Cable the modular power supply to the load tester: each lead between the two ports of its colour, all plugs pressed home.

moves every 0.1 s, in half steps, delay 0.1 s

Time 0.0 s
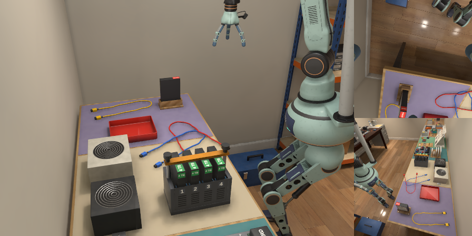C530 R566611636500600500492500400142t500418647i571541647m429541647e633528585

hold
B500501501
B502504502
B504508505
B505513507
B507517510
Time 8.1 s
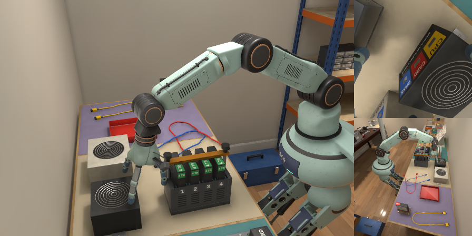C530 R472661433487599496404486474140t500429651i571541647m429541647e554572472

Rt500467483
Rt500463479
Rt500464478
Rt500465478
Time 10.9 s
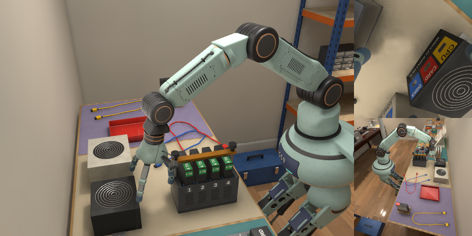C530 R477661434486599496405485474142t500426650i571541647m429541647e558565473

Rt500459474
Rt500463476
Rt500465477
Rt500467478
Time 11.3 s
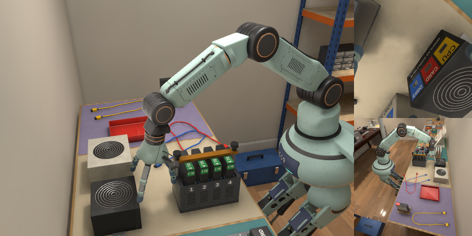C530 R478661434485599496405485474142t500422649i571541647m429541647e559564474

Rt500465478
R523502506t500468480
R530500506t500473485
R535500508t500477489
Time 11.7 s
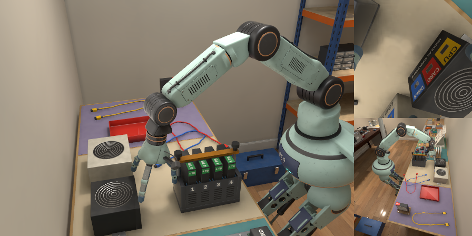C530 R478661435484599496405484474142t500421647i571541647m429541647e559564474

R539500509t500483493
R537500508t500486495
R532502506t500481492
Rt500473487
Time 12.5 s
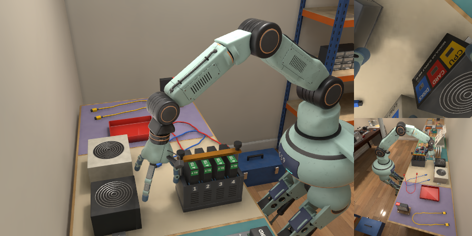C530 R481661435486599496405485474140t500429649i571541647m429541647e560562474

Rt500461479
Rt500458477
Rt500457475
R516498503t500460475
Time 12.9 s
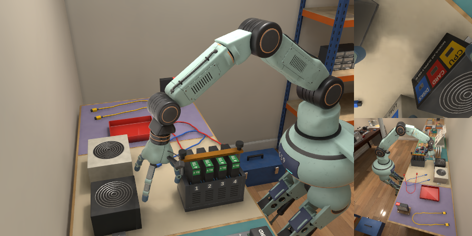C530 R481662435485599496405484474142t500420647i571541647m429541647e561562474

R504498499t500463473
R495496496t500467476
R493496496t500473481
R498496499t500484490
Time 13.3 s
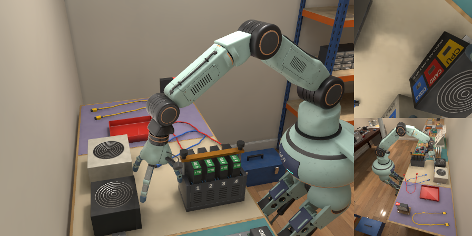C530 R478662434484599496405484474142t500405640i571541647m429541647e559564473

Rt500497499
Rt500508505
Rt500517509
Rt500517507i495497500m505497500
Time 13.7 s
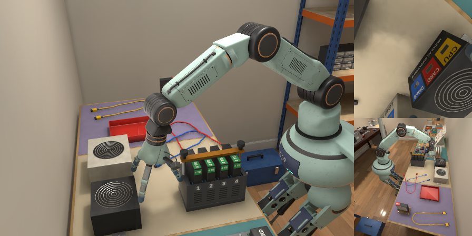C530 R479661435485599496405485474142t500406642i571541647m429541647e559565473

Rt500512503i489494502m511494502
Rt500509502i472484506m528484506
Rt500534507i472484504m528484504
Rt500542506i472484502m528484502
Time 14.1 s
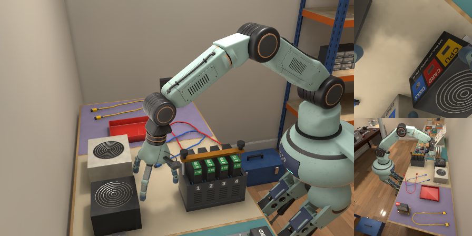C530 R479661435486599496404486474118t500424648i554531651m446531651e558565473

Rt500545501i476486498m524486498
Rt500548488i482489496m518489496
Rt500547479i487493495m513493495
Rt500542472
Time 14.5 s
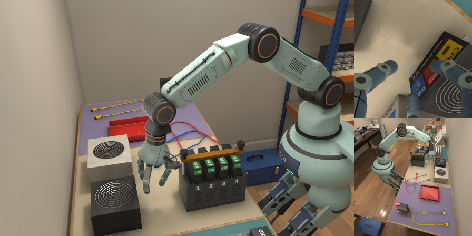C530 R479661435486599496404486474035t500483648i526515649m474515649e558565473

Rt500534465
Rt500524471i499499500m501499500
Rt500513481
Rt500504488
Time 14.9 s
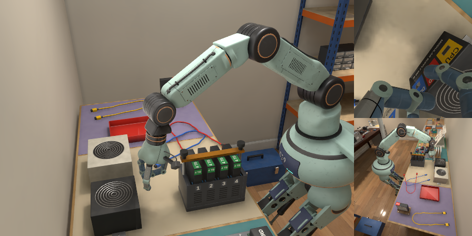C530 R479661435486599496404486474035t500527611i522513647m478513647e558565473

R499498502t500501494
R501482522499496502500t500500496
R506462546499492502500t500500498
R509442573499484504500
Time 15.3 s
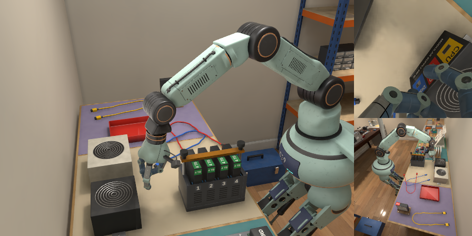C530 R479659438486599496405485472036t500528602i521512647m479512647e560561476

R511432588498476506500
R511436601497472508500
R512452609497470508500
R512496609496470505500t500500501
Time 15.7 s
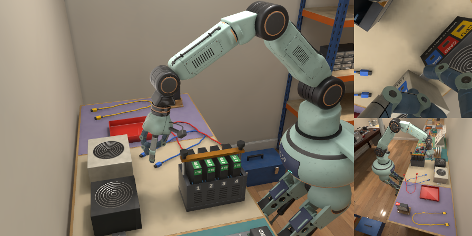C530 R481645458482598491413480456035t500528601i521512647m479512647e569548489

R510542602496472505500
R508574596498472506500
R509586587498472506500
R507586574496474505500
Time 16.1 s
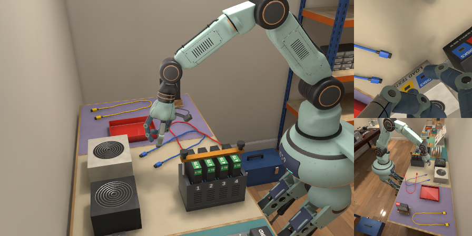C530 R483655479481597483425474439035t500528602i521512647m479512647e567548498

R507582561496478505500
R504568539499486504500
R502556520
R502532507
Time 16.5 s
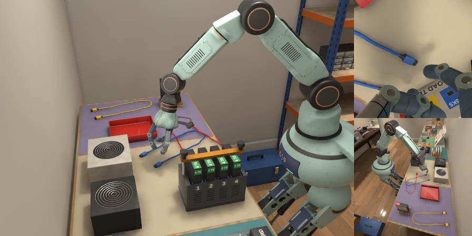C530 R484672490480596478435471430035t500528602i521512647m479512647e560554503

R501510503
hold
hold
R497518497500506500500
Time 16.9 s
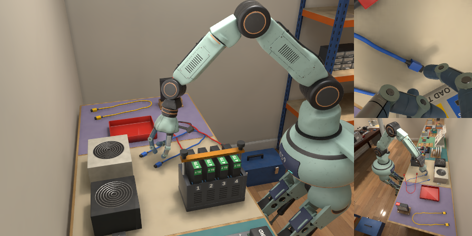C530 R484674491480596478435471430035t500528602i521512647m479512647e560555503

R497538495500512500500
R497544497500512500500
R499540497502508501500
R499530497
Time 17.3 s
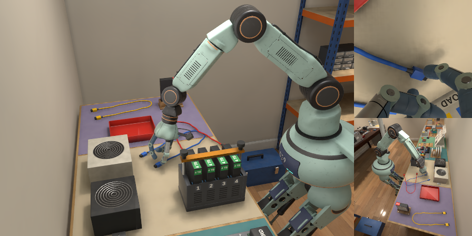C530 R484683490479596480430471435035t500528602i521512647m479512647e556559502

R500520500500502500500
R500510500
hold
hold
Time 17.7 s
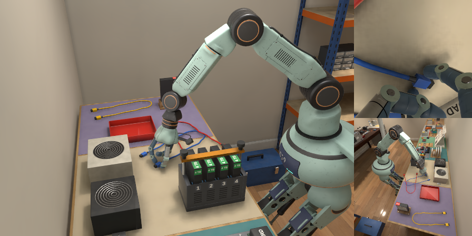C530 R484685490478596481429471436035t500528602i521512647m479512647e555561502

Rm505497501
Rm510494496
Ri495497501m506497497
Ri490494495m498501499
Ri501500500m505497501
Ri501501500m510494495
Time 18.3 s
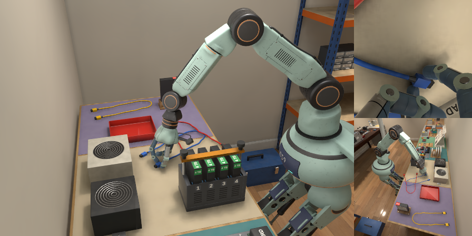C530 R484685490478596481429471436028t500528602i516509645m483510645e555561502

Ri495497500m501500500
Ri490494495m498501501
Ri494497499m508496496
Ri490494495m512494493
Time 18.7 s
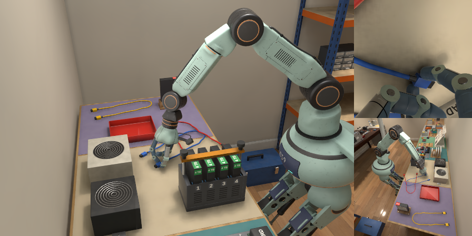C530 R484686490478596481429471436024t500528602i514508645m485508645e555561502

Ri490495495
Rm509497495
Rm508500496
Ri489497495
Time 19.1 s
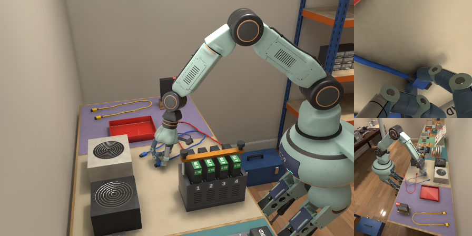C530 R484686490478596481429471436021t500528602i514506645m488503643e555561502

hold
R500480500m509501497
R500454500t500500499i489496495
R500428500
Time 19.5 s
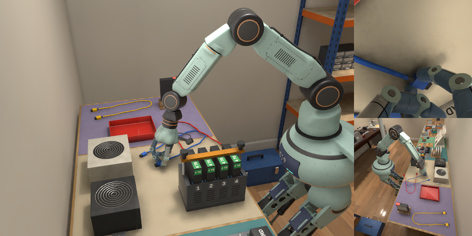C530 R484683490479596481429471436021t500528602i514506645m487504643e557558502

R500414500500502500500
R498406499
R499404497501502498500
R499408491501504496500
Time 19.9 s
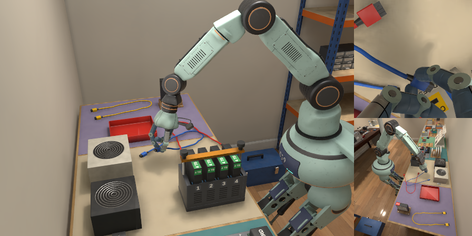C530 R484663490478596481428471437021t500528601i514504644m487505644e566548502

R497410478
R494424454501504498500
R491448432
R489472414501502498500
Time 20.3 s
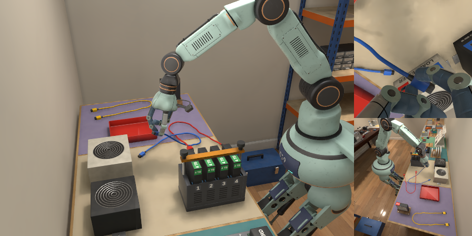C530 R483646483479596483426473439021t500528601i514504644m487505644e572544498

R487490405501504498500
R487498405
R489500406500502500500
R489502406501504498500
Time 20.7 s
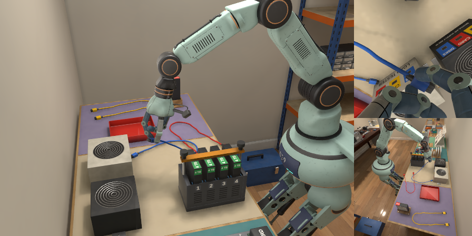C530 R480643463480597484424474440021t500528601i514503644m487505644e569547490

R488500403
R488510403501502498500
R490522410500502500500
R491540432
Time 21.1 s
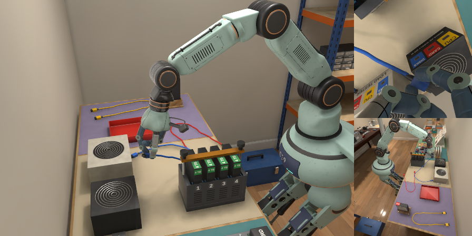C530 R478645442481597486422476441021t500528601i514503644m487505644e564554481

R494558456
R497560478
R500552494
R502540513500510500500
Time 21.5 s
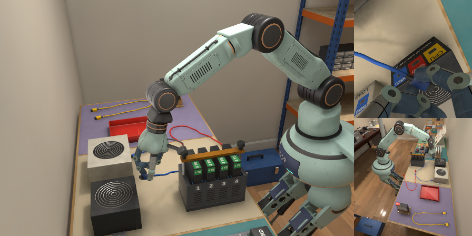C530 R477656433480597486422476442021t500528601i514503644m487505644e560561476

R501530530500520500500
R498526537500528500500
R500526538498532499500
R501530536500532500500
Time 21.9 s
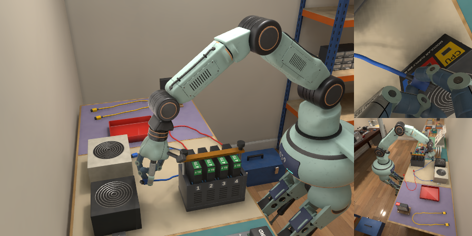C530 R477663439479597489414476455021t500528601i514503644m487506644e560561478

R499530535500532500500
R499530527500528500500
R499528516500520500500
R499518508
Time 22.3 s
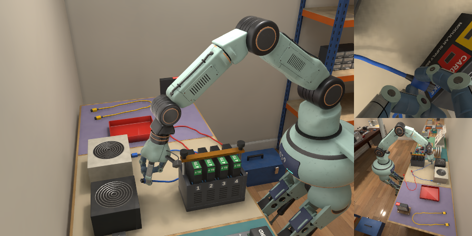C530 R477670446477597494406476475021t500528601i514503644m487506644e558563479

hold
hold
R498522499499500504500
R494542498499500508500
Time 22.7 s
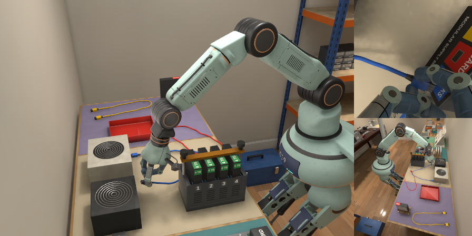C530 R476672447476597494406475477021t500528601i514503644m487506644e557564478

R492550497499498508500
R497550497497498508500
R498542499
R498526499
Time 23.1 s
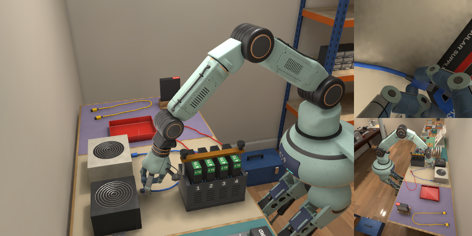C530 R475683446471595493407470477021t500528601i514503644m487506644e554568477

R500514500
hold
hold
hold
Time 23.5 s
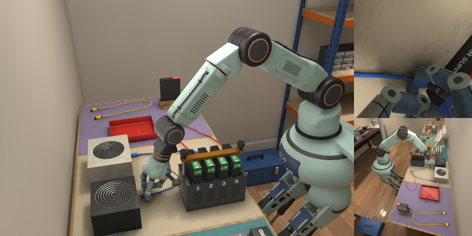C530 R475685446471595493408470477021t500528601i514503644m487506644e554569477

hold
Rt500499499i500502499m498502500
Rt500499498i505503499m495503499
hold
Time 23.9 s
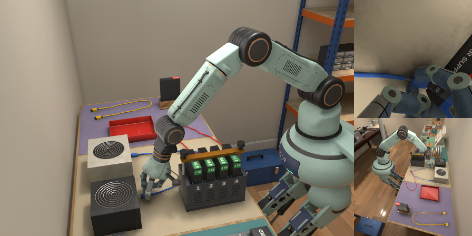C530 R475685446471595493408470477023t500528601i514504644m486507644e554569477

Ri505502499m495502499
Ri506504501m493504501
Rt500500501i505506502m495503502
Rt500501502i503505503m498503503
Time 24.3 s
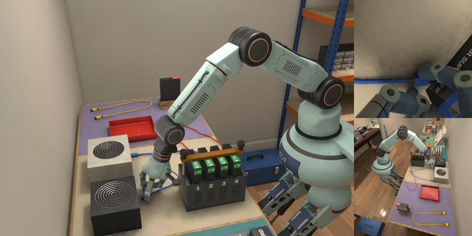C530 R475685446471595493408470477032t500527599i520507643m480510644e554569477

Rt500501502i500504502m500501502
Rt500501503i499502502
hold
Rt500500501
hold
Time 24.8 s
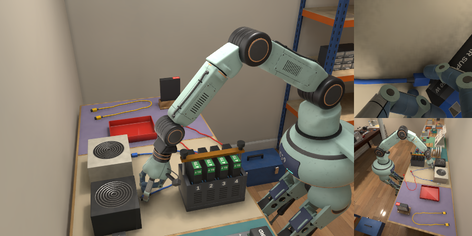C530 R475685446471595493408470477036t500529603i522512646m479512646e554569477

R500500500500498500500
R500500500500490500500
R501500503501482498500
R501502504501480498500
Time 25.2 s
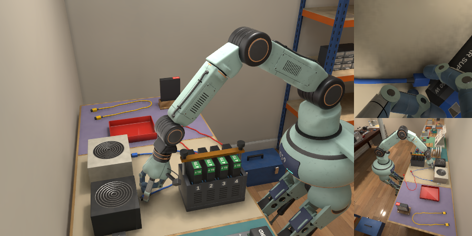C530 R475685446471595491409470472036t500528603i521512647m479512646e554569478

R499504502500484500500
R498502499500492500500
hold
hold
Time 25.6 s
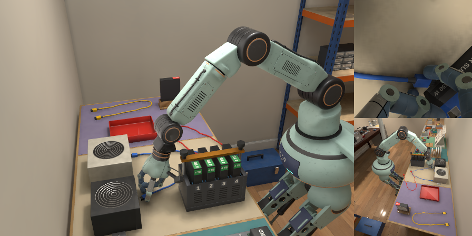C530 R475686446473596489412471463035t500528603i521512647m479512646e553570478

hold
Ri495497501m505498501
Ri490494496m510494496
Rm510494496
Ri492495496m510494495
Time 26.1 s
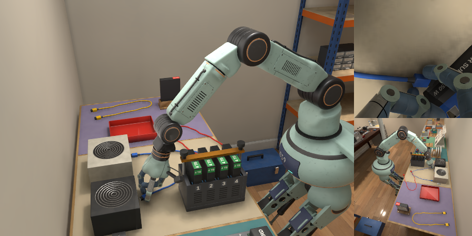C530 R475685446473596489412471463027t500528603i516509646m484509645e553570478

Ri495497498m510495495
Ri494497498m510496495
Ri493498497m509498495
Rm507499497
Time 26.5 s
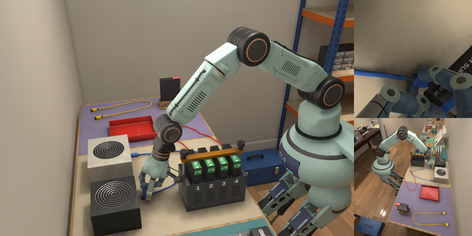C530 R475686446473596489412471463022t500528603i516506645m488505642e553570478

Ri491499496m506500497
hold
hold
hold
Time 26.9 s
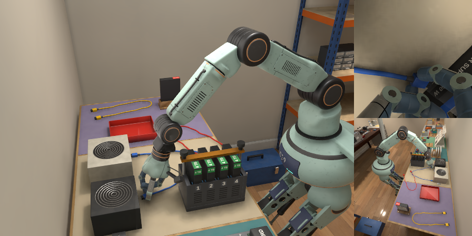C530 R475686446473596489412471463022t500528603i515506644m488505642e553570478

R501484498500508500500
R501468496500516500500
R500462494500520500500
R499462491500522500500
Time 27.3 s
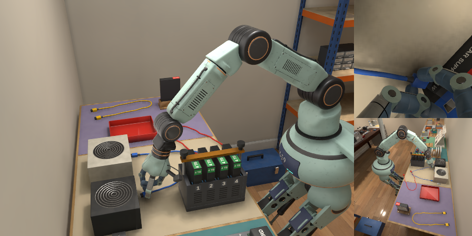C530 R475681446472596491409471470022t500528603i515506644m488505642e555567478

R497466489500520500500
R499472489500514500500
R500484494501508498500
hold
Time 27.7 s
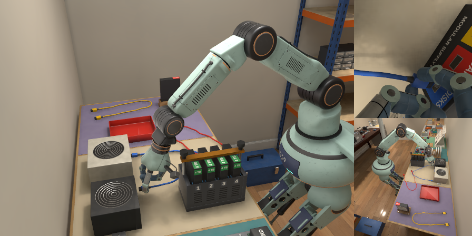C530 R475674444471596495406471483022t500528603i515506644m488505642e557564477

hold
hold
hold
R499500502491504497500
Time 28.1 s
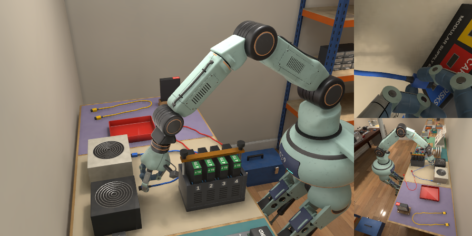C530 R475674444472596495406471483023t500528603i515506644m488505642e557565477

R497500503482508492500
R492500504482508492500
R491500501487504494500
R494500498
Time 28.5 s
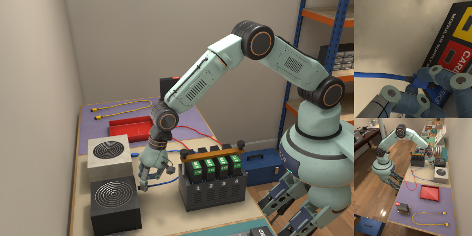C530 R474674444476596485404475490023t500528603i515506644m488505642e555566480

hold
hold
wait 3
R497500501t500500498
Rt500500499
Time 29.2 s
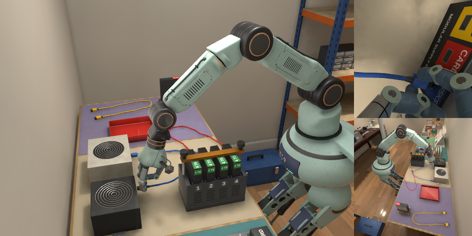C530 R473674444477596484404475490023t500528602i515506644m488505642e555566480

R496502501
R494500498t500500501
R492500497
R492500497499502502500
